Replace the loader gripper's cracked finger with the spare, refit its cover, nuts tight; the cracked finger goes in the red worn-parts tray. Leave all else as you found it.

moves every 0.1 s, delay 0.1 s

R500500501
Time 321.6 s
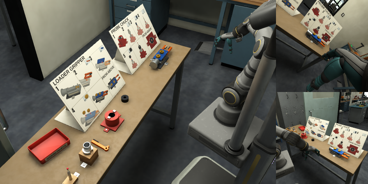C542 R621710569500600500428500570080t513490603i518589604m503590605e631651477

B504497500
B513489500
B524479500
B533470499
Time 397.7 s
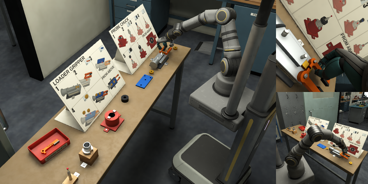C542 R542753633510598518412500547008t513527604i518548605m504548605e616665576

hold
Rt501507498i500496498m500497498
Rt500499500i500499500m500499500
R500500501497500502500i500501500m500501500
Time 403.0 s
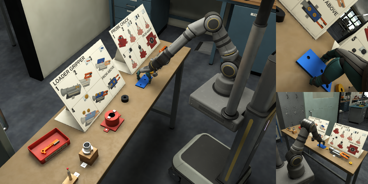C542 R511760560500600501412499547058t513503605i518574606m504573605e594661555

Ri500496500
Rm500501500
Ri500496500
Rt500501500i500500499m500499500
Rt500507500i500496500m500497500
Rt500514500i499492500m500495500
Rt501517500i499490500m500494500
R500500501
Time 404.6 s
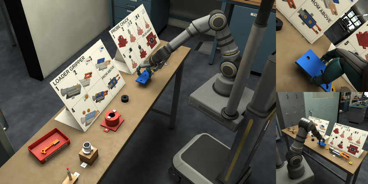C542 R511751560500600500412500547053t513505605i518570605m503571605e599658553

hold
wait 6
R501489500
R502477503
R507467514
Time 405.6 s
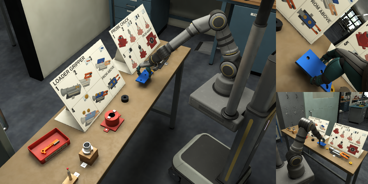C542 R511750560500600500412500547053t513505605i518570605m503571605e599658553

R514466527
R522475543e528491504
R527487553
R530496560
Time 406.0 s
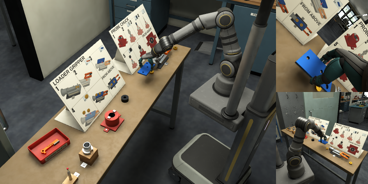C542 R515740567500600500412500547053t513505605i518570605m503571605e608654552

R531499562
R531499563
R531499563
R530499561500499500500e525511531
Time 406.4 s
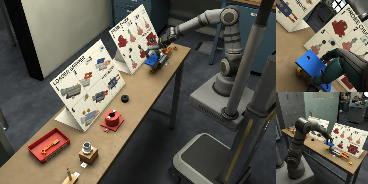C542 R526739589500600500412500547053t513505605i518570605m503571605e615654558

R529500557e525513532
R525504549e522514529
R521508540
R513513525
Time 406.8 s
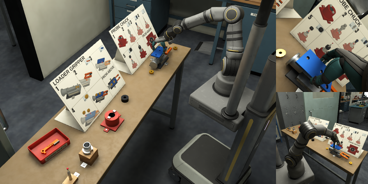C542 R536740611500600500411500546053t513505605i518570605m503571605e625659571

R506515513
R502512504
hold
hold
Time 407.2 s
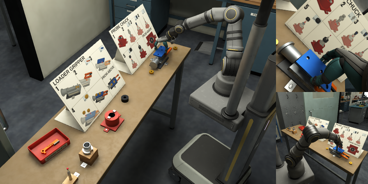C542 R539744615500600500411500546053t513505605i518570605m503571605e625661573

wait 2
R500500500
R500501499500499500500
R499503499
R500504500
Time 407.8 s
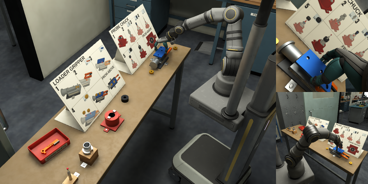C542 R539745615500600500411500546053t513505605i518570605m503571605e625661573

R500504500
R500505500
R500505500
R500505500
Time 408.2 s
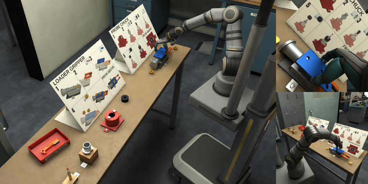C542 R539746615500600500411500545053t513505605i518570605m503571605e624662574

R500505501
R500505501t500517499i500489499
R500505500
R500504500
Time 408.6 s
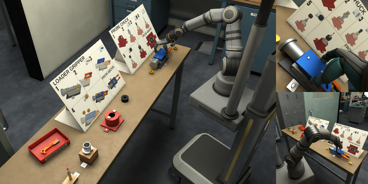C542 R539748615500600500411500545053t513505605i518570605m503571605e624662575

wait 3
Rt500508500i500495500m500497500
Rt500499500i500499500m500499500
Ri500501500m500501500
R500497500t500499500i500502500m500502500
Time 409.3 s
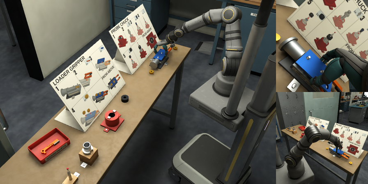C542 R539750615500600500411500545055t512503605i518571605m503571605e623662575

R501489500t500499500i500502500m500503500
R502479503t500498500i499500500m500497500
R511473514i499500500m500495500
R522472526
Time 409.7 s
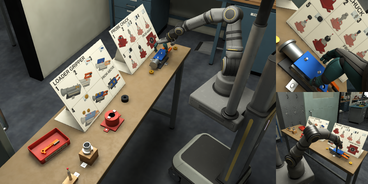C542 R539745616500600500411500546058t512501605i518572605m503571605e624662574

R533480539t500499500m500495500
R540490547500501500500t500505500i500497500m500499500
R543497551t500501500i500498500m500498500
R543501551t500505500i500496500e529524519
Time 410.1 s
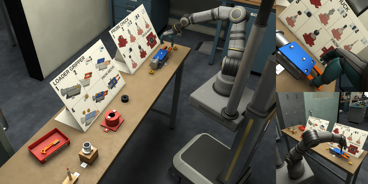C542 R550739629500600500411500546054t512503605i517571605m503567605e634664576

R541506548t500509500i500495500
R538513544t500510500m500499500
R527523531t500503500m500498500
R516530518500501500500t501508499i500492499m500496499
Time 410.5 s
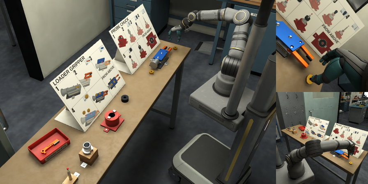C542 R564741646500600500411500546042t513511605i517566605m503565605e643673583

R506530508t500503500i500499500m501500500
R502524503t500505499i500497500m500499500
R500514500t500499500i500503500m500502500
hold
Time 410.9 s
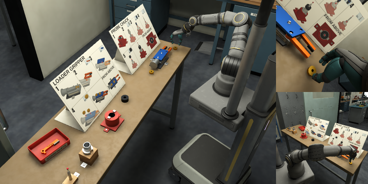C542 R567751649500600500412500547035t513515604i517563605m504564605e644678587

hold
Rt500499500
hold
R499501500
R499507501
R499513501
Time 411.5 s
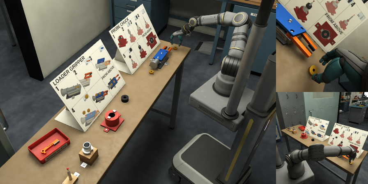C542 R567752649500600500412500547039t513514604i517565605m504565605e644678587

R500516501
R500516500
R499513500
R499510500t500503500i500498500m500498500
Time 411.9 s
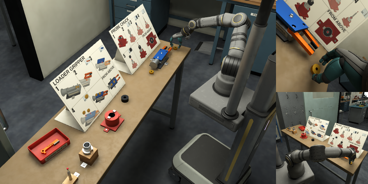C542 R567757649500600500412500547039t513514604i517565605m504565605e644680589

Rt500505500i500496500m500496500
Rt500505500i500496500m500496500
Rt500505500i500495500m500496500
Rt500504500i500496500m500496500
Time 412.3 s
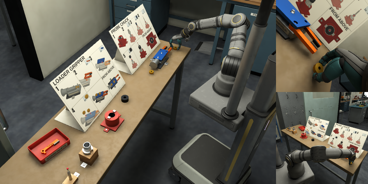C542 R567759649500600500412500547032t513517604i517562605m504562605e643681589

Rt500504500i500496500m500496500
Rt500499500i501500500m500496500
Rm500496500
Ri500501500m500496501
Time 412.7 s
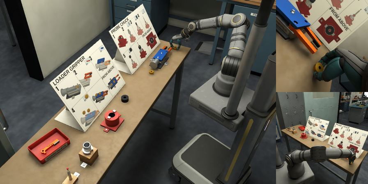C542 R567759649500600500412500547026t513519605i518559605m504557605e643681589

Rt500504499i500498500m500501500
Rt500509498i500495499m500500499
Rt501513497i500492498m500498498
Rt501512497m500496498
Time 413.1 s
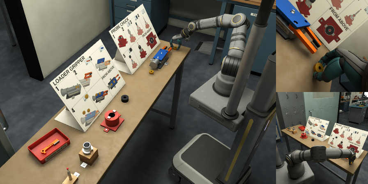C542 R567759649500600500412500547025t513520604i518558605m504557605e643681589

R500498500t501511498
R500496500m500496499
R500488500
R500481500
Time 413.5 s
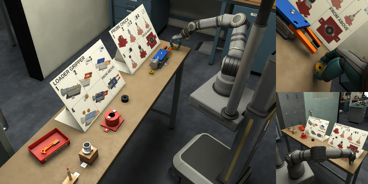C542 R567759649500600500412500547023t513521604i518558605m503556605e643681589

R500475500
R500475500
R500482500
hold
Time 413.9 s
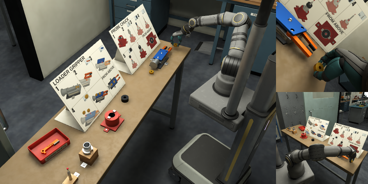C542 R567752649500600500412500547023t513521604i518558605m503556605e644678587

hold
hold
hold
R499489500
R497478498500499500500
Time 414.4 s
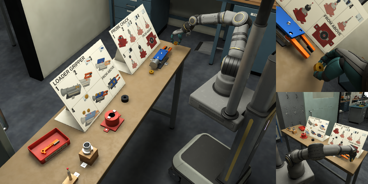C542 R567750649500600500412500547023t513521604i518558605m503556605e644677586

R488470487500492500500e502495496
R477471473500485500500e501498498
R467481461500479500500
R460490453500478500500
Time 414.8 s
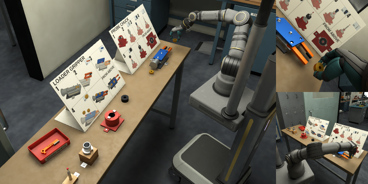C542 R563741645500600500408500540023t513521604i518558605m503556605e644675585

R458497451499477500500
R458500451499477500500
R464503458499477500500
R470506465500477500500
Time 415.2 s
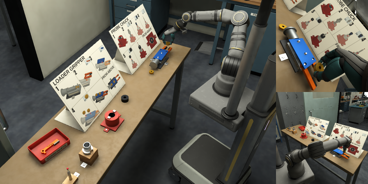C542 R549739628500600500401500513023t513521604i518558605m503556605e640676587

R480510477500477500500
R489513488500479500500
R496511496500485500500
hold
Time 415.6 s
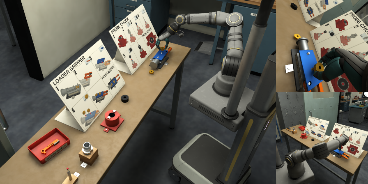C542 R541743618500600500401500483023t513521604i518558605m503556605e635683592

hold
hold
hold
R500500499
R500501499
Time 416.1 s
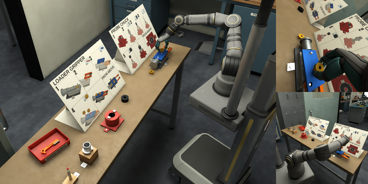C542 R541743618500600500402500479023t513521604i518558605m503556605e635684593

R500503499
R500503500
R500504500
R500503500
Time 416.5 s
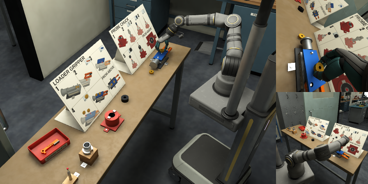C542 R541744618500600500402500479023t513521604i518558605m503556605e635684593

R500503500
R500502500500502500500
R500501500500511500500
R500500500500521500500e503480488
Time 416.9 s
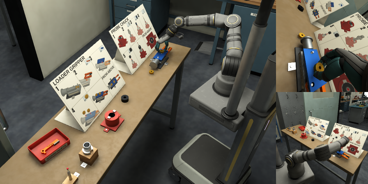C542 R541746618500600500402500481023t513521604i518557605m503556605e635684593

R500500500500531500500
R500500500500537500500
R500500499500540500500
R500501499500541500500
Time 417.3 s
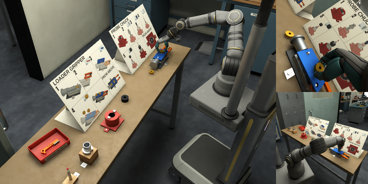C542 R541746618501600500402501518023t512521604i518557605m503556605e634674587

R500501499500542500500
R500500500500541500500
R499499500500538501500
R499498501501533501500t503510498i499494499m501494498
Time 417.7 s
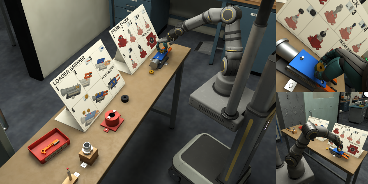C542 R540746617501600499422501563022t512522604i518557605m503557605e620659569

R500498501501522500500
hold
hold
hold
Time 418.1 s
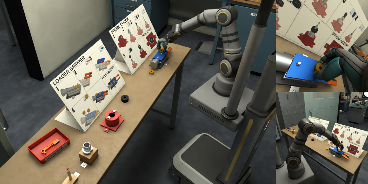C542 R540746618500600500440500580022t513522604i518557605m504556605e612656560

hold
Rt501505499i499497499m500498499
R499499501t499500500i500500501m500500501
R496499505t500499500i500501500m500501500
R493500510t500499500i500502500m500502500
R487500508500499500500t501499500i500503500m500503500
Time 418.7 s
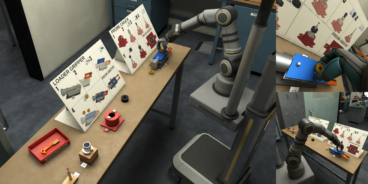C542 R540746618500600500440500580026t512519605i518557606m504557605e611656560

R483500505500498500500t501502499i500503500m500503500
R481501505500497500500t501502499i500506500m500507500
R482501510500497501500
R488500516500497501500t500507499i500504500
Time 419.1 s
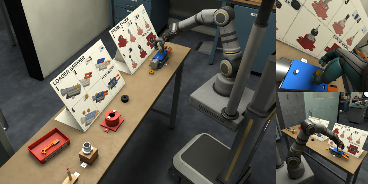C542 R535746620500600500438500579041t513508605i518562605m504561605e609658564

R496500519500497500500t498508499
R505500518500497500500t497508499
R512500515500497500500
R518501508500497500500t494502500
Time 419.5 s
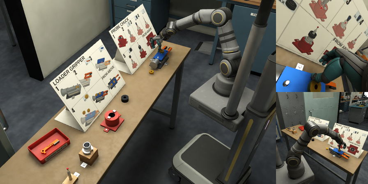C542 R532746625500600500436500577038t517515604i518565605m504566605e608661568

R520501501500497500500t494499500
R517501492500496500500t494496501
R512502486500496500500t496492501
R504502482t499490502
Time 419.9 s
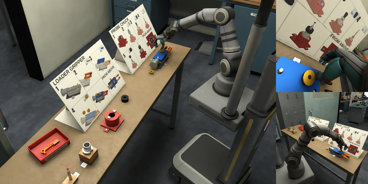C542 R538746626500600500433500574031t511522603i518565605m504566605e612660568

R497501481500497500500t502489501
R488501484500497500500t505490501
R482501489500497500500t509494501
R480500498500497500500t511500501
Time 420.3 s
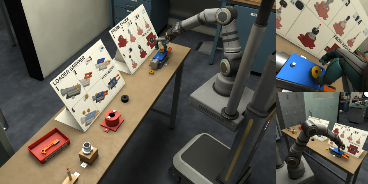C542 R538746621500600500430500572044t503509604i518565605m504566605e613658565

R482500506500497500500t511506501e495510515
R488500514500497500500t507510501
R496500519500497500500t503512500
R505500518500497500500t500509500
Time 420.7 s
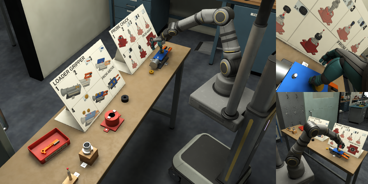C542 R532746621500600500428500569046t517507605i518565605m504566605e611661569

R512500515500497500500t496507499
R517501508500497500500t494504500
R519501501500496500500t492500500
R517502492t492495500
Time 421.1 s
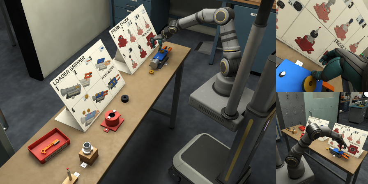C542 R534746626500600500426500567033t519520604i518565605m504566605e614662573

R513502485500496500500t493491501
R505502481t496487501
R497501479500496500500t500485502
R488501483499497500500t505487501
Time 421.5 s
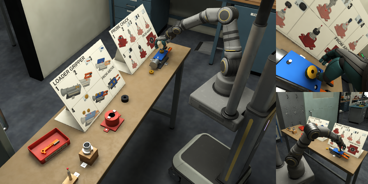C542 R539746623500600501423499564032t506521603i518565605m504566605e617660571

R482500489499497500500t509492501
R480500498500497500500t511499501
R482500506500497500500t510506501
R488501513500497500500t507510501
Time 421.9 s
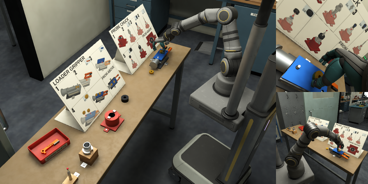C542 R534746619500600500421500561052t510501604i518565605m504566605e615661571

R495501518500497500500t503513500
R504500518500497500500t498513500
R511500516500497500500t495510500
R517501509500497500500t493506500
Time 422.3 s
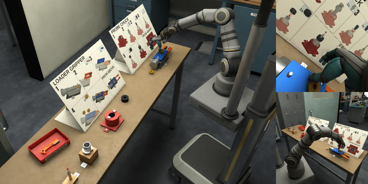C542 R531746623500600500419500558041t522512604i518565605m504566605e615664575

R520501501500496500500t491501500
R518502492500496500500t491496500
R513502485500496500500t492491501
R505502481500497500500t496487501
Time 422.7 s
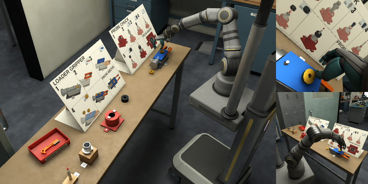C542 R536746625500600500416500555028t512525603i518565605m504566605e620664576

R497501480500497500500t501486501
R488501483500497500500t506488501
R482500488500497500500t510493501
R480500497500497500500t513500501
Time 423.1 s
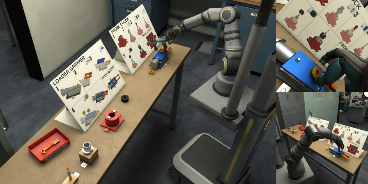C542 R537747619500600500414500552045t502508603i518565605m504566605e620662574

R481500506500497500500t512506501
R487501514500497500500t507510500
R494501517500497500500t501512500
R499500514t497512500
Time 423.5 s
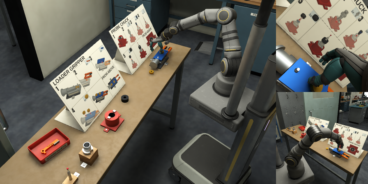C542 R531747620500600500413500549049t519504604i518565605m504566605e617665577

Rt495509500
Rt493505500
Rt492502500
Rt494500500
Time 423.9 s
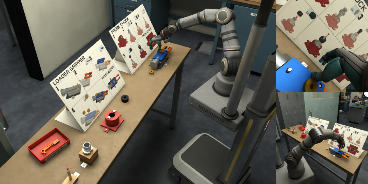C542 R530747623500600500412500547036t517517604i518565605m504566605e617667579

Rt497497500
Rt500496500
hold
R500500499t501495501
hold
Rt501494501
hold
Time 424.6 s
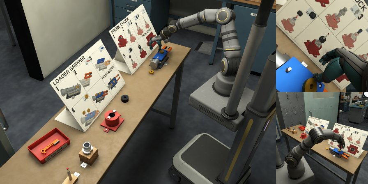C542 R530747623500600500412500547037t512516605i518565605m504566605e617667579

Rt502494500
Rt502494500
R504500501t502493500
R509500505t503493500
R515500506t502492500
R520500503t500490500
R521501496
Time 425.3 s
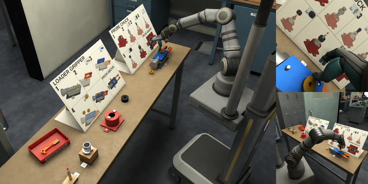C542 R532747624500600500412500547034t516518604i518565605m504566605e619667580

R517501488t499484501
R509501481t502483501
R500501479t504488500
R492500483t506495500
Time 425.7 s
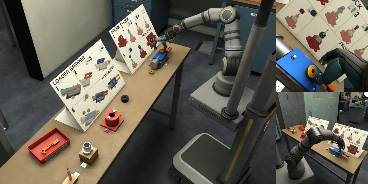C542 R538747622500600500412500547045t509508604i518565605m504566605e622664577

R486500489t502503500
R483500497t500508500e490505505
R483500504t499509500e491509510
R487500512t498510500e493511512
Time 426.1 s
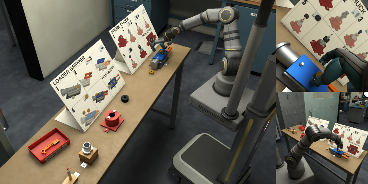C542 R534747617500600500412500547048t514504604i518565605m504566605e619663575

R493500517t497509500e496511512
R501500519t496508500e501509511
R509500518t494506500e507506509
R515500513t493502500e511502504
